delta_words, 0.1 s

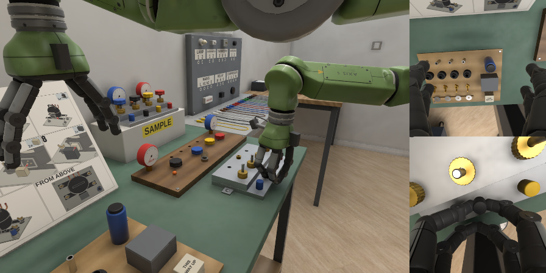R 177 316 546, -2 100 2, 78 0 63, 9, tips 18 -9 143, 18 15 144, -18 3 145, -18 -6 145. L -213 129 337, 0 100 0, 59 0 81, 126, tips 18 74 147, 18 -74 147, -18 -74 147, -18 74 147. Base. Camera 323, 0 35 94, 100 0 0

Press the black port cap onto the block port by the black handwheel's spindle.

R right 3 down 5 away 2 tipnear 1 tipright 1 close 9t501538471i500444452m500450444r500550447 L left 1 away 1 tipaway 0 B500500500
